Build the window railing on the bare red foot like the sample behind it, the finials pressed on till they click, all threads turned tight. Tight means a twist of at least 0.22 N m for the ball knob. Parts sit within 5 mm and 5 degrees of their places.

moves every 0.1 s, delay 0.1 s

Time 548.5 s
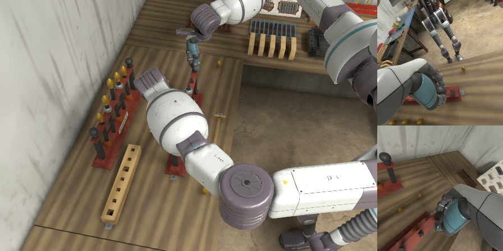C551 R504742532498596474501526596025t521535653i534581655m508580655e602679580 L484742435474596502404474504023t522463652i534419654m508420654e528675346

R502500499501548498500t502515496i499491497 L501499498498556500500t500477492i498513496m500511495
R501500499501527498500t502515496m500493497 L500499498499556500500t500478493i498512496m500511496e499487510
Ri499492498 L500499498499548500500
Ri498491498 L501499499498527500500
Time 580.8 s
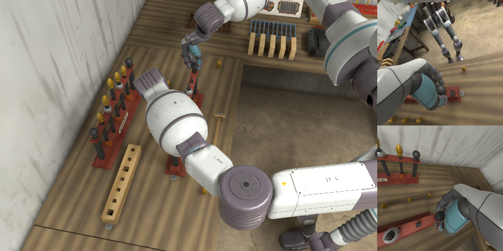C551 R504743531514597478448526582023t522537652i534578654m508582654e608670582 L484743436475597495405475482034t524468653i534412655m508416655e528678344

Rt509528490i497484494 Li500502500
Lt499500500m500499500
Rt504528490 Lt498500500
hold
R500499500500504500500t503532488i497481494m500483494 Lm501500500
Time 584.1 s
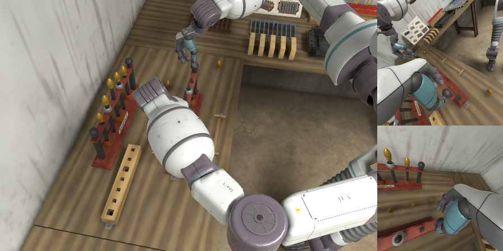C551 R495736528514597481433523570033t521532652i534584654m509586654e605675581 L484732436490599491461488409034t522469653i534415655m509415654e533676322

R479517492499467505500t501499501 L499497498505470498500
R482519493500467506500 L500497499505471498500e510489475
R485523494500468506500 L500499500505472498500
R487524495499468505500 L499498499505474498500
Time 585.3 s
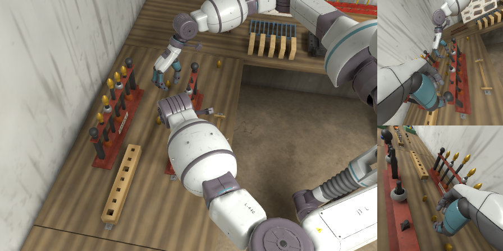C551 R476764522508600499421506439034t522531653i534585654m509585654e596696576 L484730435500600500532500405034t522469653i534415655m509415654e538668308

R488522496500469504500e477532484
R489520497500471504500
R491517497500476503500
R494512498501483502500
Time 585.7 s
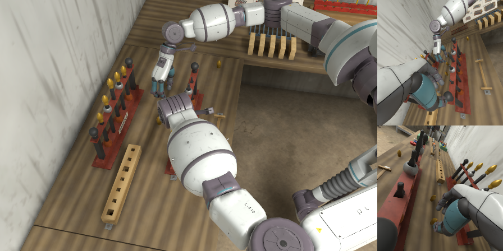C551 R471773521502600500454501411034t522531653i534585654m509585654e586709570 L484730435500600500532500405034t522469653i534415655m509415654e538668308

R497505499501491501500
hold
R500500500
hold
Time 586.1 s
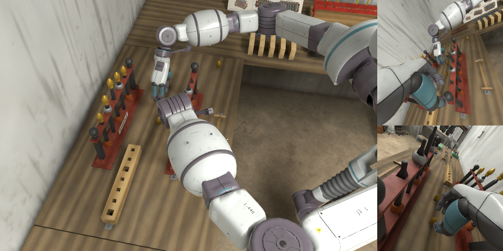C551 R470775520500600501464501407034t522531653i534585654m509585654e584711568 L484730435500600500532500405034t522469653i534415655m509415654e538668308

R500502500t500502500i499499500m500499500
R500510501t500505500i499496500m500496500
R501520501m500496500
R501524501t500506499i500498500
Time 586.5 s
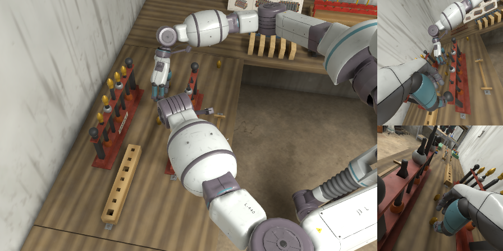C551 R470778521501600501464501407029t522534653i533583654m509583654e584713567 L484730435500600500532500405034t522469653i534415655m509415654e538668308

R501521501t501518495i499492498m499492497
R500512501t500502500i501500500m500499500
Rt499495501i501501501
Rt499490502m501503502
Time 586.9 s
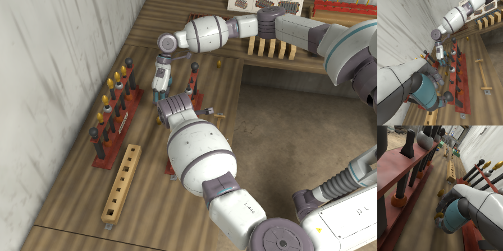C551 R470785521500600501464501407017t522542652i533579654m509579653e584715566 L484730435500600500532500405034t522469653i534415655m509415654e538668308

Rt500495501
Rt500501500i500498500m500499500
Rt500506500i500494500m500495500
Ri500494500m500494500
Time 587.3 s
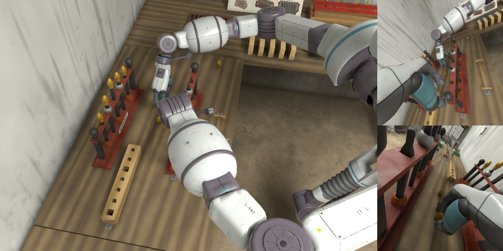C551 R470785521500600501464501407024t521536653i534580655m509580655e584715566 L484730435500600500532500405034t522469653i534415655m509415654e538668308

Rt500505500i500494500m500495500
Rt500504500i499493500m500501500
Rt500503499i499497499m500498499
Rt501510497i499495498m499494498
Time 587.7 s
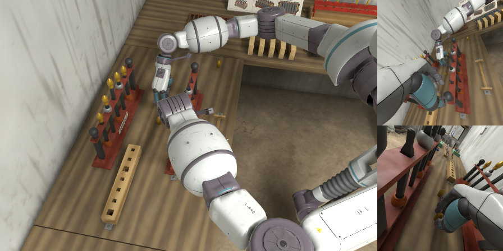C551 R470785521500600501464501407015t521540654i534574656m509577655e584715566 L484730435500600500532500405034t522469653i534415655m509415654e538668308

Rt502514496i499494497m499492497
Rt502513496
Rt502513496i498493498
hold
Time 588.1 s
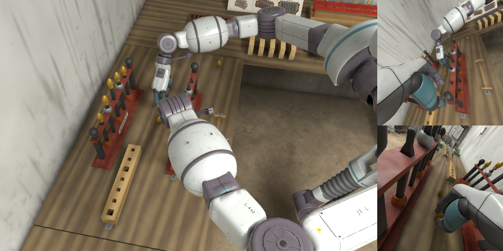C551 R470785521500600501464501407012t521542653i534574655m509574654e584715566 L484730435500600500532500405034t522469653i534415655m509415654e538668308

Ri498492497
Rt502513496m500494498
R500498500i499491497
R501486499500501500500t502514496
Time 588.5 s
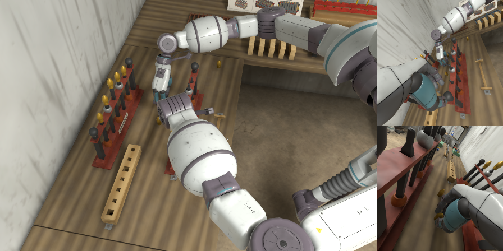C551 R470785521500600501464501407012t521542653i534574655m509574654e584715566 L484730435500600500532500405034t522469653i534415655m509415654e538668308

R503471496500503500500
R508457488500506500500
R514451479500509500500t502516495i498491497m500493497e514469516
R518449474499511500500t502518495i498490497m500492497
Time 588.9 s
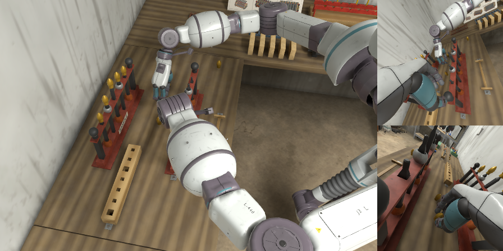C551 R472772517501600502459502409011t521542653i534574655m509574654e588706571 L484730435500600500532500405034t522469653i534415655m509415654e538668308

R519449472499512500500
R519450472499512500500
R518448473499511500500t502517494
R517447475499511500500
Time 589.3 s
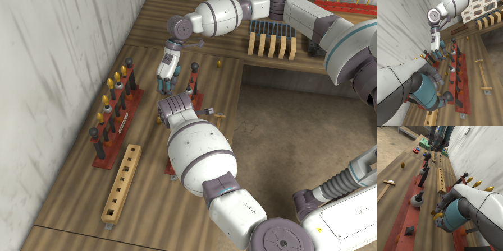C551 R480750506500600501443501418011t521543653i535574655m509574655e594693576 L484730435500600500532500405034t522469653i534415655m509415654e538668308

R517448475499511500500
R519450472499512500500
R521455469499512500500
R520466470499510500500
